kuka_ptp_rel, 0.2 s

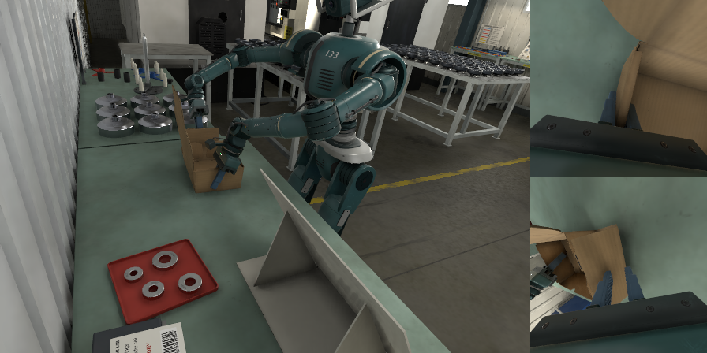R joints 69 60 -87 90 112 -57 21, 476 -235 925, 5 57 -82, -5 -82 -57, 23. L joints 79 26 -108 95 51 -62 82, 518 82 878, 42 -2 -91, -4 -100 1, 11. Torso joints 464. Base. Camera 811 991 1454, -41 -77 -49, -90 42 9

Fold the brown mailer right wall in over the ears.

R: PTP_REL {A1 1.13, A2 -1.11, A3 0.29, A4 1.86, A5 -1.32, A6 0.01, A7 3.56}
R: GRIP(34.3)
L: GRIP(9.7)
